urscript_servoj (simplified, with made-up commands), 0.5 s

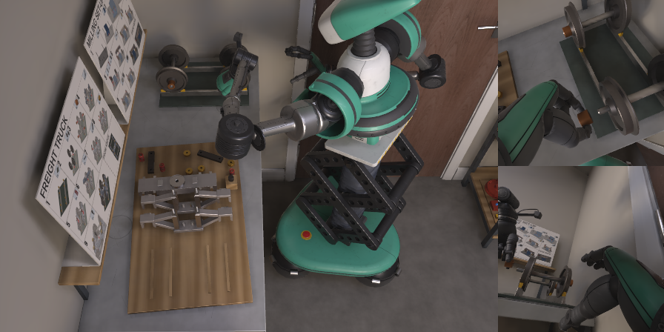R joints -31 32 -11 128 6 37 28, 363 -97 47, 70 69 -15, 29 -9 95, 96, tips 15 -12 123, 21 106 124, 4 106 125, -13 107 122, -28 104 102. L joints 128 69 -112 135 78 -74 115, 431 161 98, -3 -48 -88, -74 -58 34, 11, tips 15 -29 124, 15 -65 125, 7 -45 63, -10 -43 56, -22 -42 51. Torso joints 210. Base. Camera -364 1139 1299, 37 -48 -79, -80 -60 -1
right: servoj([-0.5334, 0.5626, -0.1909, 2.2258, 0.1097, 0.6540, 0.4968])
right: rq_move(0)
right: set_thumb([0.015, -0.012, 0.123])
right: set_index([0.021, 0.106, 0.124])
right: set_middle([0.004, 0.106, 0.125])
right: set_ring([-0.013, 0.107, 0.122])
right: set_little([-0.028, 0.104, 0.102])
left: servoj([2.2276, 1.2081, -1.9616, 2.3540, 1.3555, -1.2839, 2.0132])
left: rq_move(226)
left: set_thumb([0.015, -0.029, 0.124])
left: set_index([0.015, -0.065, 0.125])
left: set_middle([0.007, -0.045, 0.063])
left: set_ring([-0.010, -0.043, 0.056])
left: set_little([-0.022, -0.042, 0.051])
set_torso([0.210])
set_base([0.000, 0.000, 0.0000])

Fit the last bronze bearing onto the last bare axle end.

left: servoj([2.1945, 1.1825, -1.9722, 2.3419, 1.3174, -1.2560, 2.0382])
left: rq_move(255)
left: set_thumb([0.016, -0.037, 0.122])
left: set_index([0.016, -0.057, 0.123])
left: set_ring([-0.010, -0.044, 0.056])
left: set_little([-0.022, -0.042, 0.050])
set_base([0.000, 0.000, -0.0002])
